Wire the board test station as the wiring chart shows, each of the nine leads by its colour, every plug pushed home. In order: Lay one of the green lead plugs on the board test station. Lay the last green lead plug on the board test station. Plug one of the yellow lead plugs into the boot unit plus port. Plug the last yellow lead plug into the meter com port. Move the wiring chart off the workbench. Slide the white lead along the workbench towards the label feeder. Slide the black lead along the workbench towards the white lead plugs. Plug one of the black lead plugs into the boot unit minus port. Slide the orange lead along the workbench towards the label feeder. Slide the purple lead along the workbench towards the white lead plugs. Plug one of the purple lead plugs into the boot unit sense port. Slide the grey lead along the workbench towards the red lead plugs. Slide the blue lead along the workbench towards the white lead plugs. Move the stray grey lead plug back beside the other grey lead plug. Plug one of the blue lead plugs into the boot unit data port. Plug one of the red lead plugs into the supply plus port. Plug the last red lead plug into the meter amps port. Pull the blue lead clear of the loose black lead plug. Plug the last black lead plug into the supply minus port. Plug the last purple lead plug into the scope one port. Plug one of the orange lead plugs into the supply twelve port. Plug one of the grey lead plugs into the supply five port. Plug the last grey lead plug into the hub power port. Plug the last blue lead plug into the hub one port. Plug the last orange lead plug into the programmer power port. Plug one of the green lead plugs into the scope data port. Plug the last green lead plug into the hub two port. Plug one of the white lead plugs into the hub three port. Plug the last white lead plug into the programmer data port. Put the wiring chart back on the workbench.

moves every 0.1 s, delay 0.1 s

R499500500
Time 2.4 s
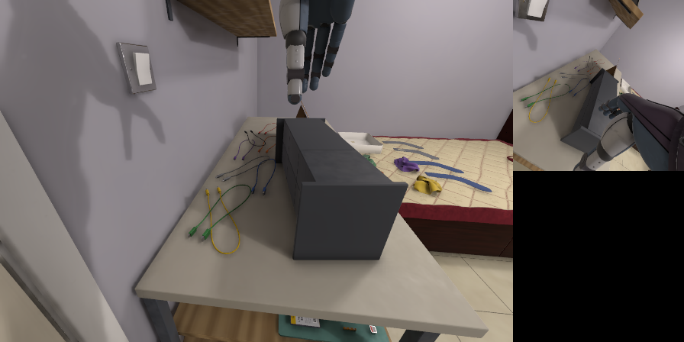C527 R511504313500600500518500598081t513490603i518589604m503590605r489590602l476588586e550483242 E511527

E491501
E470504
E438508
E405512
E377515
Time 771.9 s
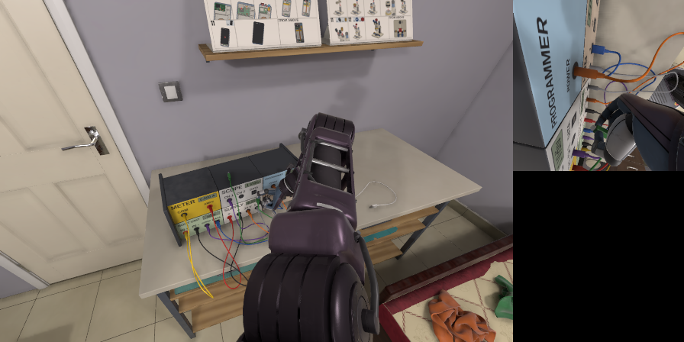C539 R500637381402519511518598487000t510531591i516546593m505538552r492536547l481535543e534546341 E434539

R503485492508498487500e479467500
R502485495509497484500
R502486497510497482500
R501486497511497482500
R502486497511497482500
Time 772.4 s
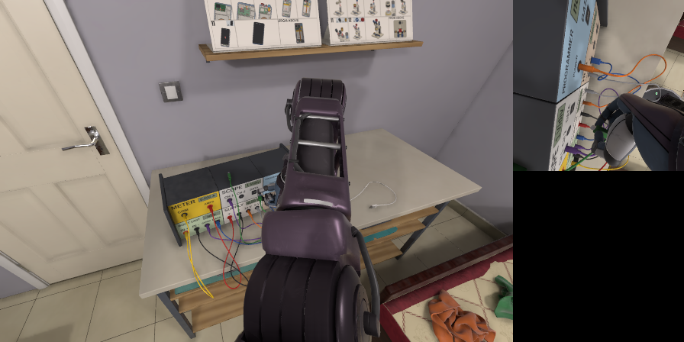C539 R501631379408539511539592500000t510531591i516546593m505538552r492536547l481535543e526533341 E434539

R502485498511496482500e483475493
R502485500510496482500e485478493
R501486502510497482500e489480492
R501486503511497482500e503483491
R502487503511497482500e517489491
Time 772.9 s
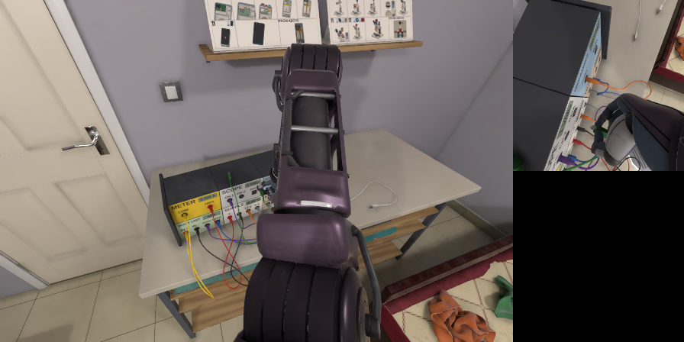C539 R503624380425564517566572520000t510531591i516546593m505538552r492536547l481535543e521519336 E434539

R503487502510497482500e520493493
R502487504511497483500e506494496
R500488508511497483500t506519489i505479482e489494499
R498490511511497483500e477496501
R498492512510497483500e470498502
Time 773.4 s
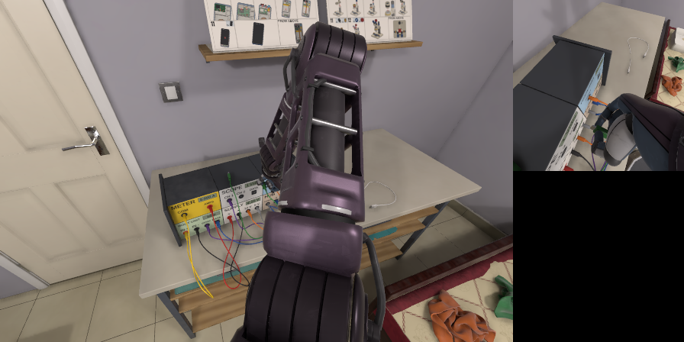C539 R505619382443578525581548534000t510531591i516546593m505538552r492536547l481535543e524515334 E434539

R498492512510497483500e467498502
R498492513511497483500e469502503
R498492514510497484500
R497494518506498486500
R495496523501499487500
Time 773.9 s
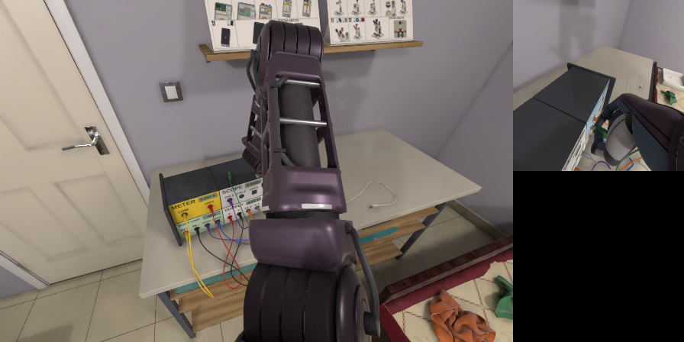C539 R505615390467586538588514545000t510530591i516545593m505538552r492536547l481535543e506515335 E434539

R492497526498499488500e444515498
R490497527497499489500e446519497
R487499527495500491500
R488502526492501493500e500521510
R491504525489502494500e508525513
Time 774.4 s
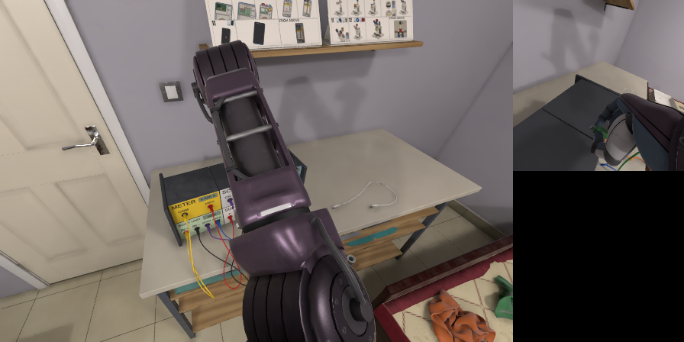C539 R502615404484593534589499546000t510530591i516545593m505538552r492536547l481535543e490524336 E434539

R493505524489502495500e495530509
R490508522493501498500e484534506
R488511518497499500500e484534505
R492508510e490524504
R497503503e497511502
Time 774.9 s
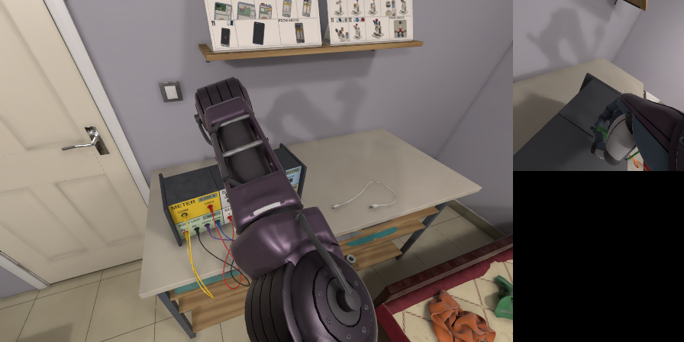C539 R497619414489597522590500544000t510530591i516545593m505538552r492536547l481535543e485536338 E434539

hold
hold
hold
R498501499499501499500
R495504499498502499500
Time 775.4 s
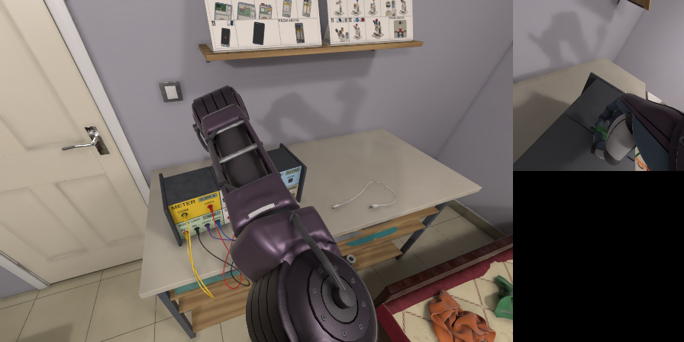C539 R496620415489597522590500544000t510530591i516545593m505538552r492536547l481535543e484539339 E434539

R493506499498503499500
R493506498498502499500
R496506498e492514499
R499505498e495510499
Re498506500
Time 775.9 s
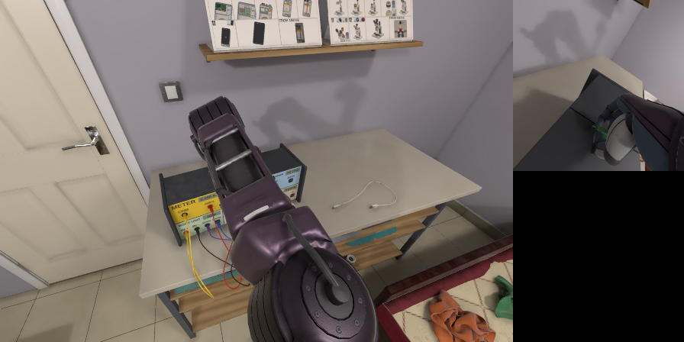C539 R494623415491598519591500541000t510530591i516545593m505538552r492536547l481535543e482544338 E434539

hold
hold
R500499498500501500500t505515492i504484487
Rt501505498i501494497
Rt500499500i500501500
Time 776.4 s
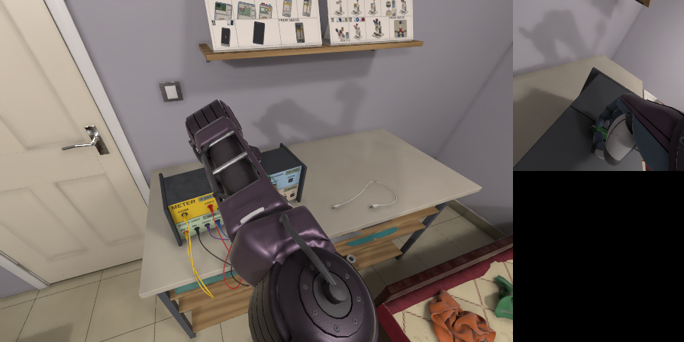C539 R494623415491598519591500541000t510530591i516545593m505538552r492536547l481535543e481545338 E434539

Rt500497500i500503500
Rt500494501i499505500
Rt503494500i499508499m500499504r500498502l501498502
Rt503498500i499506499m500498506r500499502l501498503
Rt504501499i500502498m500499507r500498505l500499505
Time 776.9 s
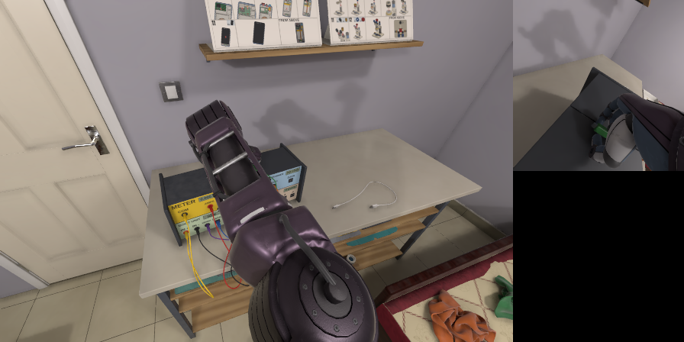C539 R494623415491598519591500541008t511524591i515552593m505537554r492535548l482534544e481545338 E434539

Rm500500505l500499504
Rm500500504
R501499498501499500500m500500502r500500502l501499502
R501499497506498503500m500500502
R502499495511497505500r500500502l500500501e485492492
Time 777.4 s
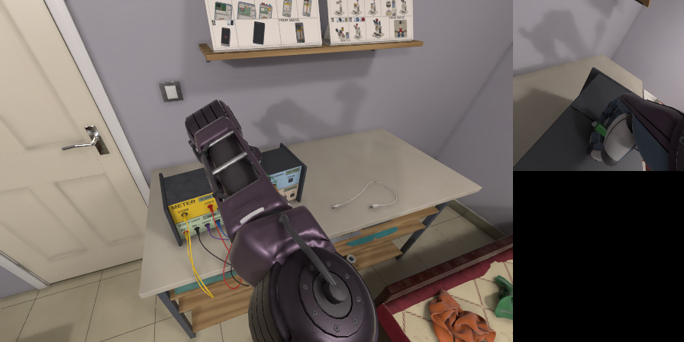C539 R494623415491598520591500541006t514526590i515553591m505536561r492534553l482532549e480545338 E434539

R503499493514497507500r500500502e481494490
R504499493514496507500l500501501e481498489
R504500493514496507500
R504499494514496507500
R503500494514497507500
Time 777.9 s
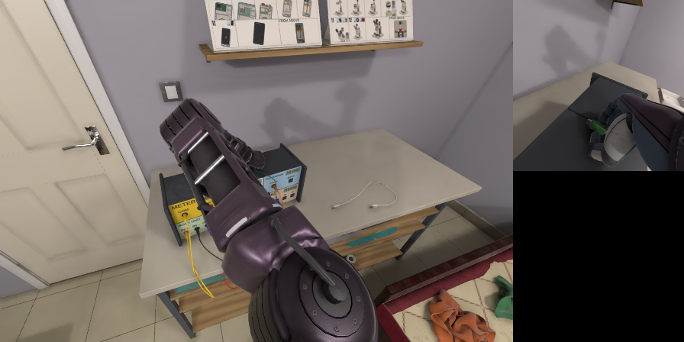C539 R495623413477588542588500548006t514526590i515553591m505536562r492534555l482533550e470543332 E434539

R503500494514497507500
R502499496509498505500
hold
hold
hold
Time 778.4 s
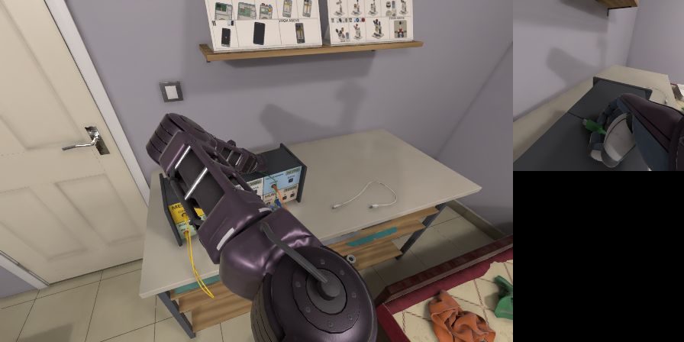C539 R496623412470580552586500550006t514526590i515553591m505536562r492534555l482533550e466547330 E434539

hold
hold
R500499498504503502500t500504500i500495500
R501500498507507503500
Rt500504500
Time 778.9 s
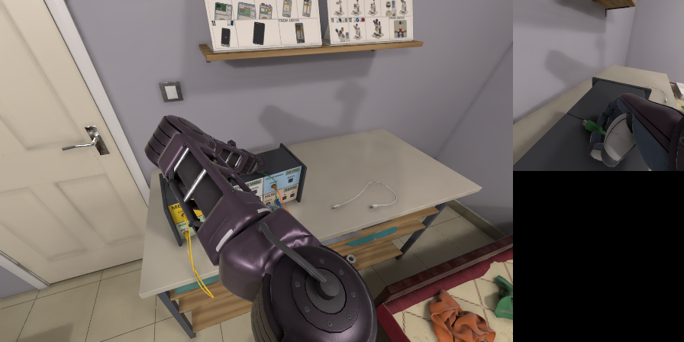C539 R496623412470577557588500547002t514529590i515550592m505536562r492534555l482533550e463550328 E434539

R500500499503503501500t500503500i501495500
Rt500501499i500497499
Rt501509495i502490494m500500498r500500498l500500498
Rt502516490i503484489m500500497
Rt503518488i504483488r500500497
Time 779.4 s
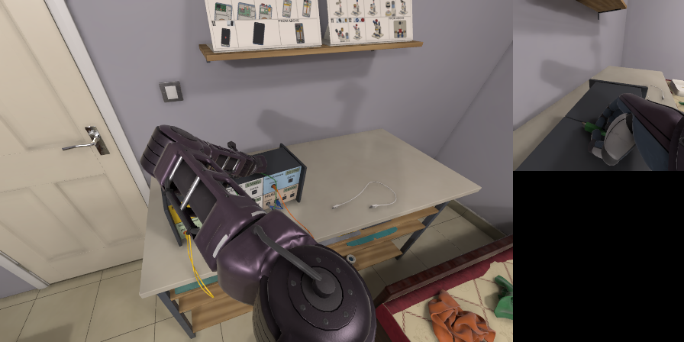C539 R496623413471575559590499544000t514530590i516547591m505536561r492534554l482533549e462552328 E434539

R500500499m500500497l501500498
Rt503519488r500500498
Ri504483488m500500497r500500498l501500498
Rr500500498l500500498
hold
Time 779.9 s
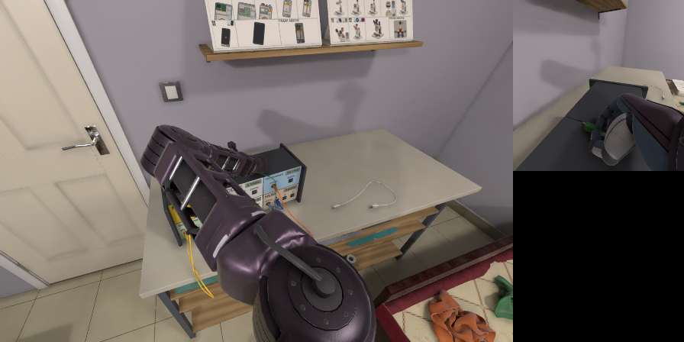C539 R496623413471575559590499544000t515530591i516546592m505537557r492534551l483533547e463552328 E434539

Rt503520487i504482487m500500498r500500498l500500498
hold
R501496497
R502489493m500501498r500501498l500501499
R505485486498499500500
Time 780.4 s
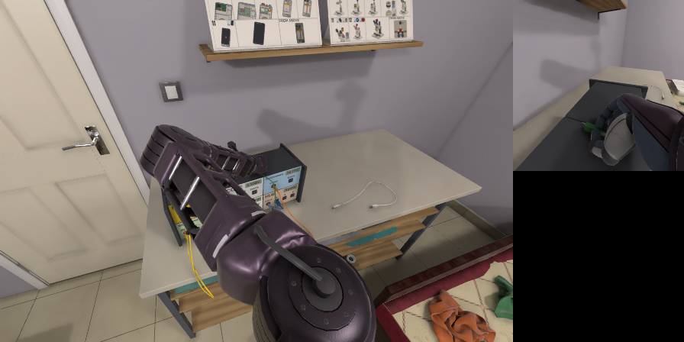C539 R496622412471575559590499544000t515530591i516546592m505537554r492534549l482533544e462550327 E434539

R509487479495499498500
R512491474493498497500
R513492473492498496500
R513494471493498498500r499501499l500501499
R513496469494499502500
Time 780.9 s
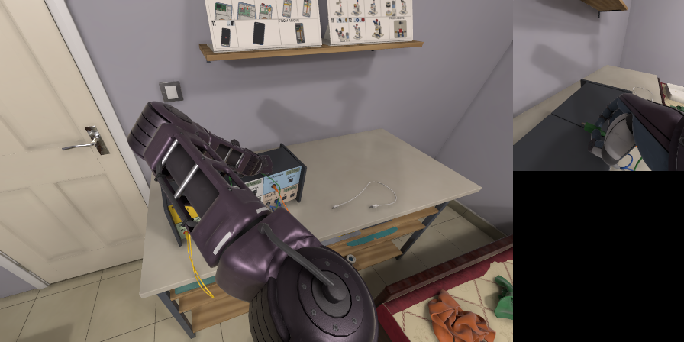C539 R501617401473582551588500547000t515530591i516546592m505538553r492535548l482534544e462541326 E434539

R514498467495501506500
R514499466496501508500
R511501471495502510500
R506502480494502512500
R501504488493502514500
